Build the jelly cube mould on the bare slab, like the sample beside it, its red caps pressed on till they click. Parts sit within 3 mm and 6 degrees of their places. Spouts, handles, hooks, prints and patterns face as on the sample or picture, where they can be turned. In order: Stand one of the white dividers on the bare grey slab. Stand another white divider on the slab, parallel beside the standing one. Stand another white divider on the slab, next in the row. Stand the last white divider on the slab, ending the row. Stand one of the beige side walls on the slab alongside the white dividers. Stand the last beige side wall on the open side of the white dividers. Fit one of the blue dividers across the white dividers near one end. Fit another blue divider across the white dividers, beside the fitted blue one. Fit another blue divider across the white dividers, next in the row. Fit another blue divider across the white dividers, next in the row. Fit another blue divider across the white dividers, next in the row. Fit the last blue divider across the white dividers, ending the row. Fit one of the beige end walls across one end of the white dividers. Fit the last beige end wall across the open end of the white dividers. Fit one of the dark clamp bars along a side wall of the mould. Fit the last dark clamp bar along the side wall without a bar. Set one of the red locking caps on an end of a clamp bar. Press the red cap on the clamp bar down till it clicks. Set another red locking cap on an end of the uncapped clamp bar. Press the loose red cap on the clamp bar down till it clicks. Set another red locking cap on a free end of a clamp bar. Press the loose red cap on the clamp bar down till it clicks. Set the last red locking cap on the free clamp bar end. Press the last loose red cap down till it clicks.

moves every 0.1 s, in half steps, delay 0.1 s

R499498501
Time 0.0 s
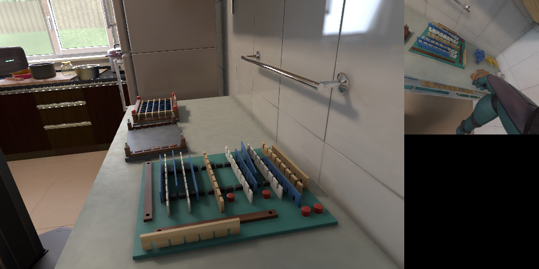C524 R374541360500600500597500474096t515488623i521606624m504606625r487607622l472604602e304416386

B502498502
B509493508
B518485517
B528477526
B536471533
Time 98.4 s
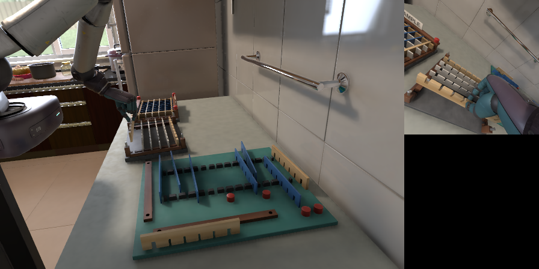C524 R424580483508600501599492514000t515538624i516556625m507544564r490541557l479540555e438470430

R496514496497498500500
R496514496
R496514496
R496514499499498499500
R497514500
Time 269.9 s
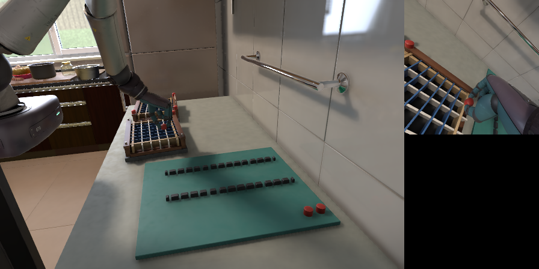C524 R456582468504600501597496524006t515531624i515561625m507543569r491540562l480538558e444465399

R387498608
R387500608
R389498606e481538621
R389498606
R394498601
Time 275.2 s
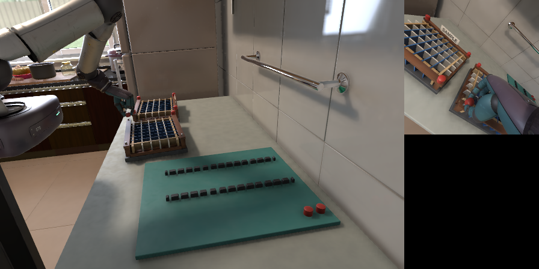C524 R411584513504600501597496524006t515531624i516561625m507543569r491540562l480538558e431482450

R497514497
R497514497
R499514499
R499514499
hold
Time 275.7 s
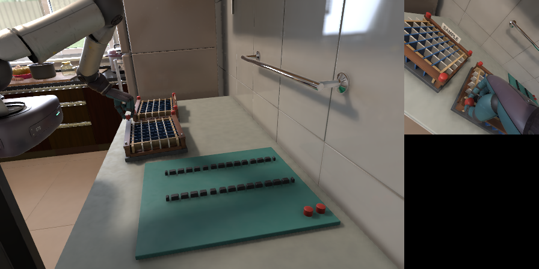C524 R411587513504600502597496524006t515531624i516560625m507543569r491540562l480538558e431484451

hold
hold
hold
R500500497t501510497i502491497l500499501
R500502497t500503499i500497499l500499500
Rt500499500i500501500l500501500
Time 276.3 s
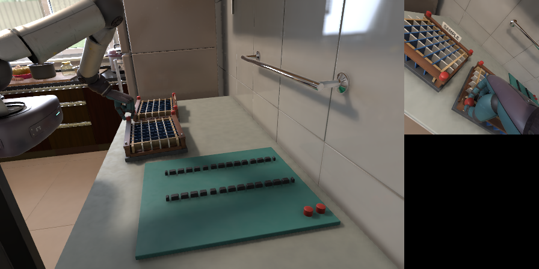C524 R411589513504600501597496524007t515531624i516560625m507543569r491540562l480537558e431485452

R499498499t500497500i499504500l500501500
R500486497499500501500t500496500i500504500
R500474497497500506500t500497500l501500500
R501464496i500503500m500500501r500500501l501500500
R501464496499500507500m500500502r500500502l500501501
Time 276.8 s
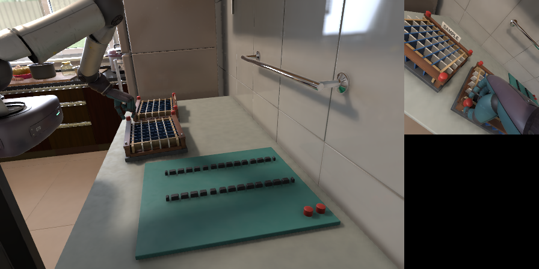C524 R411587513502600501597498524013t515526624i516565625m507543569r491540561l480538558e431484451

R501474496499500504500r500500503
Ri500501500m500500502
Rm499500502r500500502l500501501
Rm499500502
Rm500500502r499500501
Rm500500502
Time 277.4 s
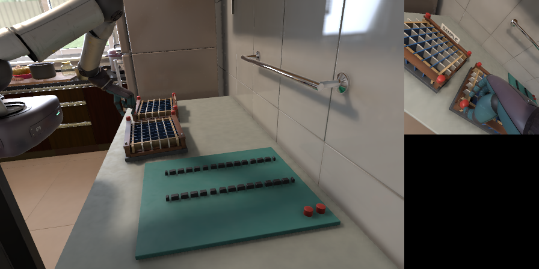C524 R411583513500600500597500524015t515526624i516567625m506543573r490540565l479539560e432481448

Rt500505500i500497500r500500501
hold
R497500497i500497500
R497502497t500504500i500496500
hold
R499504499t500504500i500496500
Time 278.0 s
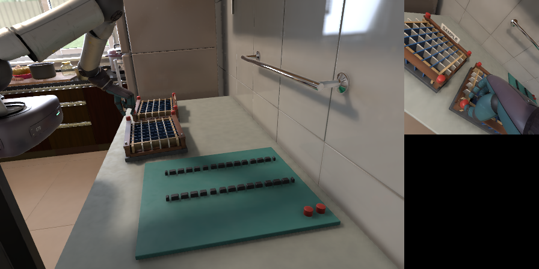C524 R411583513500600500597500524007t515532624i516563625m506543574r490540566l479539560e432481448

Rt500504500i500496500
R499504499t500504500i500496500
R499504499t499504500i500496500
R499506499t499504500i500496500
R499510499t500504500i501496500
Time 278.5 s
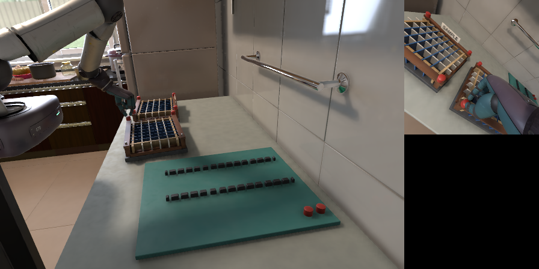C524 R411584513500600500597500524000t515538624i516557625m506543574r490540566l479539560e432482449

R497512497t500504500i500495500
R499516496t501504500i501495500
R500520497t501503499i500497499
R500526497t501507497i501493497m500500499r500501498l500500498
R500530497m500500497r500500497
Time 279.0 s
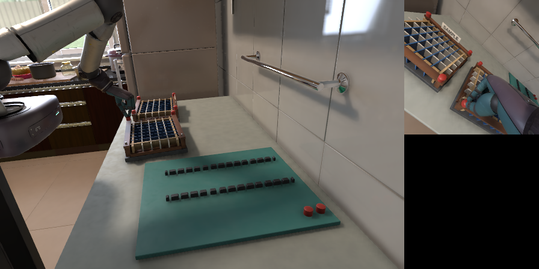C524 R411585513500600500597500524000t514540625i516553626m506543574r490540566l479539560e432482449

R500534497l500500497
R501536496m500500497r500500497
R501542496
R501500499t502508498m500501498l500501498
hold
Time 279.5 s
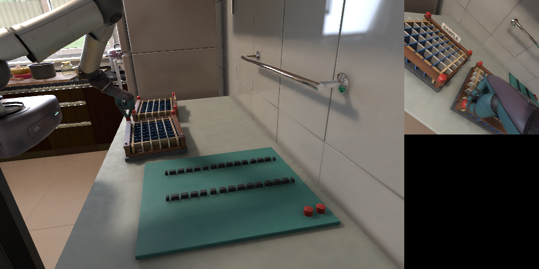C524 R411585513500600501597499524000t513539624i516554625m506543570r490540562l479539556e432483450

hold
Rm500500499r499501499
Ri501495498
hold
R500494494
R500472494
R500456494
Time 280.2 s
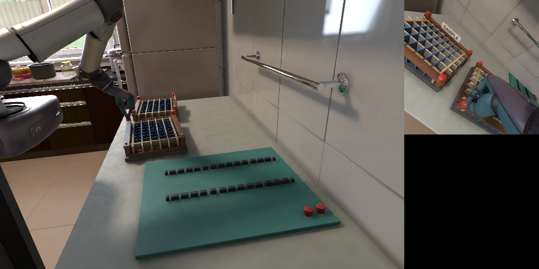C524 R411585513500600500597500524000t514540624i517552625m506544568r490541561l478540555e432482449

R499458496i501495498
Rt502508498i501494498m500500499r500500499
Rt502509497i501493497r500501498l500500499
Rt502510497i501491497m500500498l500500498
Rt502511496i502490496m500500498r500501498
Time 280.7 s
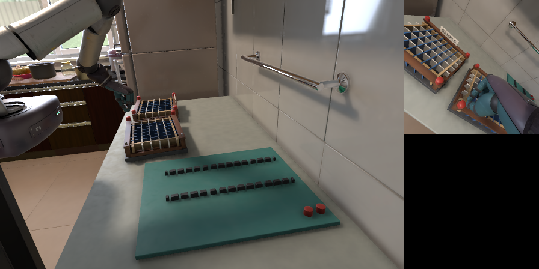C524 R411579513500600500597500524000t514542624i517552625m506544567r490541560l478541554e431478447

R499498499t502510496m500500497r500501498l501501498
R504496493500502500500t502506498i501495498m500500498l500501499
R518494478500504500500t501495499i499505500m500500502r500499501l501500501
R537492456500510500500t501481500i498519501m500499507r500498506l501497503
R561494428500516500500t500475501i498525501m500499508r500499505l500499504e533482443
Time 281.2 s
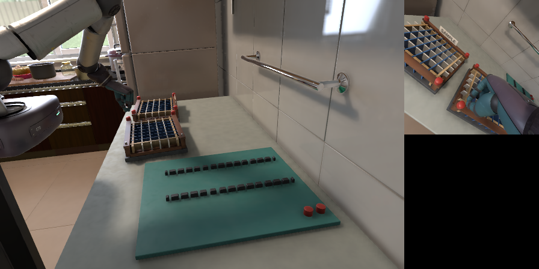C524 R412579512500600500597500523000t514541624i517553625m506544565r490542558l478541552e432477446

R581498405500522500500m500500504l500499503e541478426
R593500392500524500500m500500502r500500502l500500502e542476413
R600500385499526499500m500500502r500500502l500500502e540474407
R601502384499526499500r500500502
R603502382499526499500r500500502l501500502
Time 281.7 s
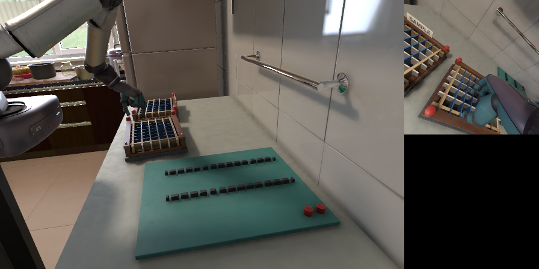C524 R427579496500600500599500511029t514516625i515578626m506543573r490541564l478539557e439473433

R603502382499526499500t501501500i500499500
R601502381499526499500r500499501
R601502381499528499500l500500501e515478401
R601502381499528499500e510482404
R603502382500528500500e507484404
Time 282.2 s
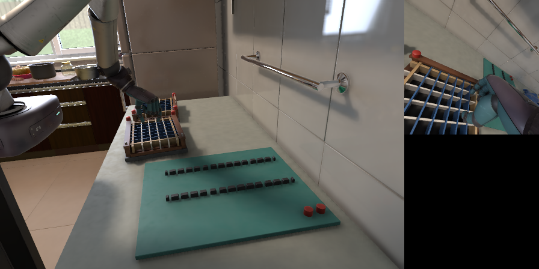C524 R446579474500600499600499494029t515517625i515577626m506543574r490540566l479539559e443468414

R603502382500526497500e501484407
R603502382500526497500e499486410
R601502381500526497500e494490414
R601502381499528499500e493492418
R603502382500528500500
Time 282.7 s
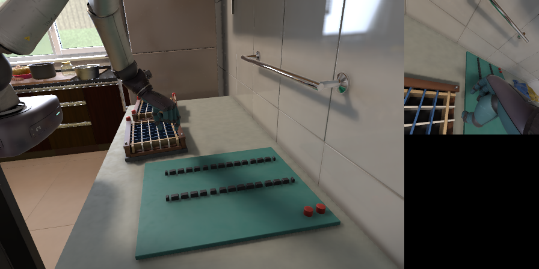C524 R466580452501600499597499476029t515517625i515577626m506543574r490540566l479539560e443465396

R603500382499526499500
R603500382500526497500
R601500381500526497500
R603502382500526497500e496510441
R603502382499528499500e501516445
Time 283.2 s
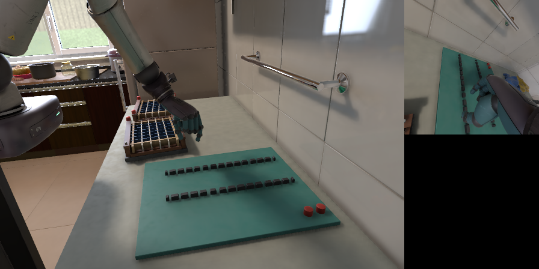C524 R486580430501600498591498459029t515517625i515577626m506543574r490540566l479539560e442464382

R601502384499526499500e503522448
R603502382500528497500
R603502382500526497500
R603502382500526497500
R601504384500526497500
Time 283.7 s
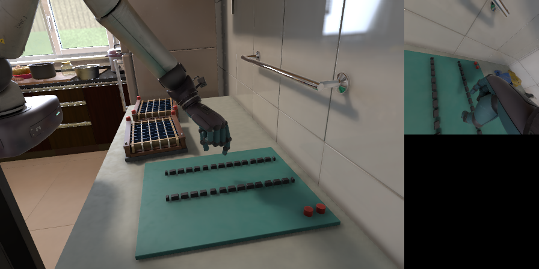C524 R506581408502600498583498444029t515517625i515577626m506543574r490540566l479539560e442468373

R604506387500524497500
R607514392500522497500
R613520398499518499500
R613528406500514500500
R610534418500510500500
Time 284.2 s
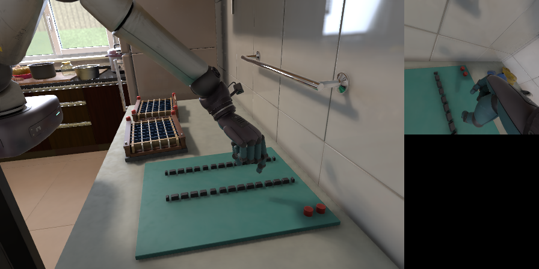C524 R527583387502600498573497432029t515517625i515577626m506543574r490540566l479539560e445476367

R604538430500506497500
R594540443500504497500
R584538453
R573534462
R562528471
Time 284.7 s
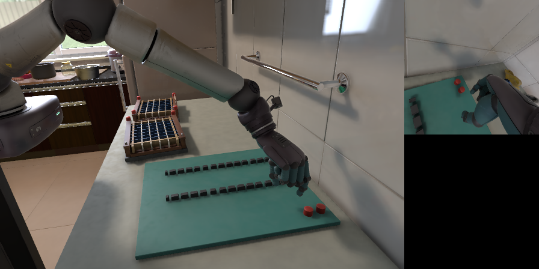C524 R546591373502600498569497428029t515517625i515577626m506543574r490540566l479539560e452494367

R549522478
R534516482
R520510491
hold
R501500499
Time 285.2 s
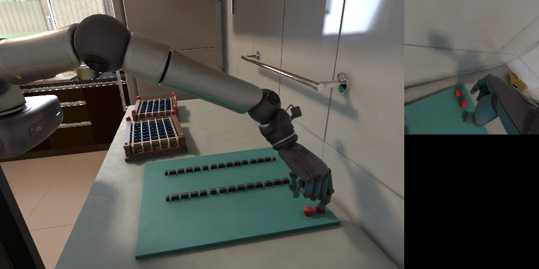C524 R556595368502600498569497428029t515517625i515577626m506543574r490540566l479539560e455505370

hold
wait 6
R497498503
hold
hold
R497498500
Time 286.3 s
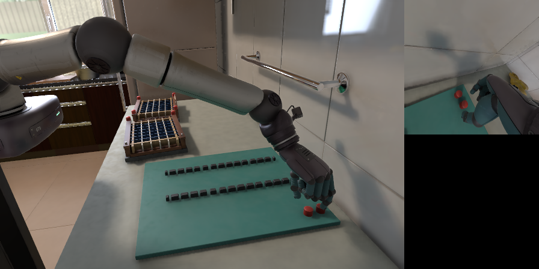C524 R556596368502600498569497428029t515517625i515577626m506543574r490540566l479539560e455506370

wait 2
R499512499t500505500i500494500
R499524499
R497536500t500505500i500494500
R497538500t500505500i500493500
R497528500t500505500i500493500
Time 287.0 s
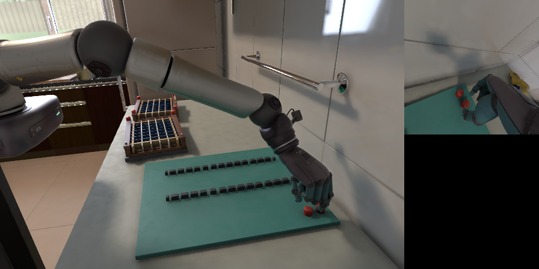C524 R556598368502600498569497428021t515521625i515571626m506543574r490540566l479539560e456508371

Rt500505500i500493500
R499504499t500505500i500493500
Rt499505500i500493500
R497500500t500505500i501493500
Rt500503499i501496499
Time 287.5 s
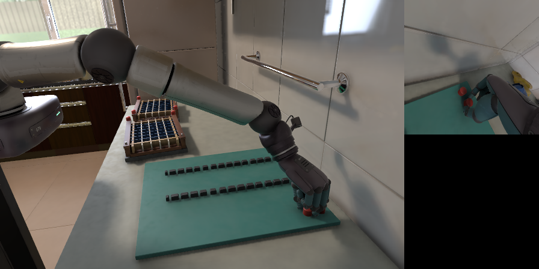C524 R556602368502600498569497428009t515528625i515561626m506543574r490540566l479539560e456510371

Rt501508498i502491497m500500499r500500499l500500499
Rt501514496i502486495m500500497r500500497l501500497
Rt502516495i502485494
Rt502517495i502484494m500500497r500500497l501501497
Rm500500497r500500497l501500497
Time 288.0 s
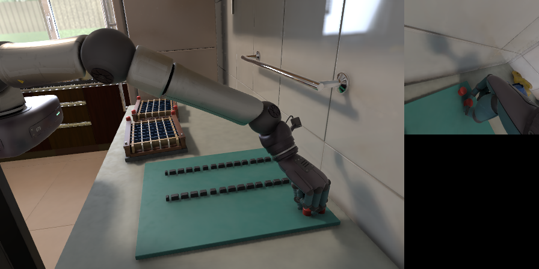C524 R556602368502600498569497428007t515529625i516559626m506543572r490540564l479539557e456510371

Rm500500497l500500498
Rr500500498l501499501
hold
Rm500500499
Rl501499501
hold
Rl501499501
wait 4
R494476500
